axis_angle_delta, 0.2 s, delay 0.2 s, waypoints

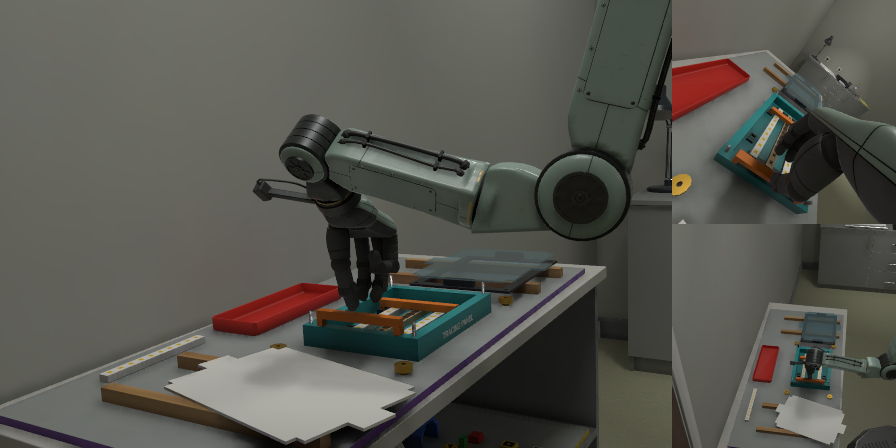R 488 -199 98, -1 -2 -100, -34 -94 2, 29, tips 19 32 148, 31 80 150, 8 80 150, -14 48 79. Base. Camera 271 879 370, 22 -96 -15, -97 -22 -6

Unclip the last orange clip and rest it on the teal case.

position: -1.8 -4.7 0.1; rotation: -0.16 0.87 -0.47 0.2; gripper: 2.9; thumb: 0.0 -0.1 0.0; ring: 0.0 0.0 0.0
base: 0.0 0.0 0.0
